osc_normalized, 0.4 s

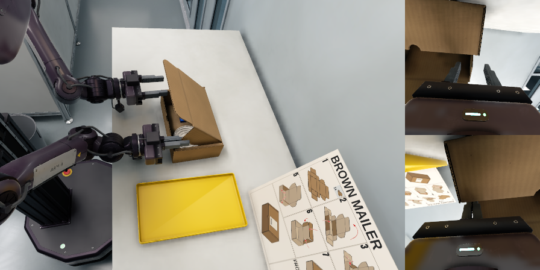R 442 -104 954, 100 -3 0, 3 100 5, 2. L 402 116 963, 100 6 -3, -6 100 0, 55. Base. Camera 309 -473 1589, 25 50 -83, 96 -22 16

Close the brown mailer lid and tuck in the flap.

[0.001, 0.005, 0.000, 0.000, 0.000, 0.000, 0.98, 0.052, 0.274, 0.429, 0.574, 0.342, -0.226, 0.00, 0.000, 0.000, 0.000]
